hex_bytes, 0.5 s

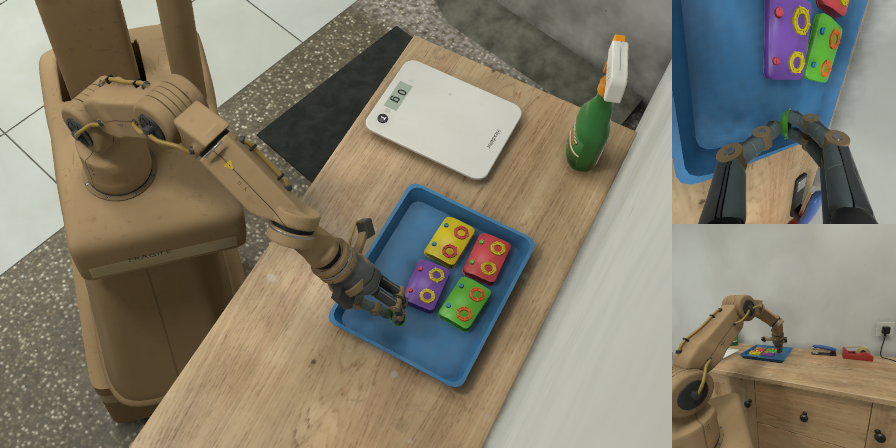R 101 1193 547, 60 79 -17, 76 -62 -20, 4, tips 0 -9 122, 10 10 124, -10 9 124. Camera 1239, 2 87 50, 100 -2 0

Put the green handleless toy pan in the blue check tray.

7FC79A88D800800800FFF800800800800800800800800800
